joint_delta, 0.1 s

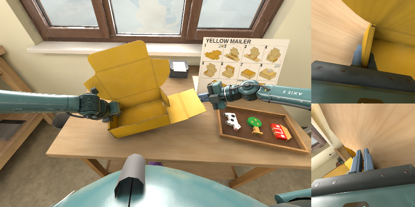R joints 80 72 -105 100 -43 24 -143, 512 -262 838, 49 66 -58, -53 -31 -79, 7. L joints 93 37 -121 108 -131 47 -83, 513 124 786, 49 -17 -85, 3 -98 21, 9. Torso joints 328. Base. Head -8 46. Camera 109 -11 1256, 69 -10 -72, -14 -99 0

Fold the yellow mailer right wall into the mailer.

R536482474536417470522509 L511468487495500537504491 B500500500
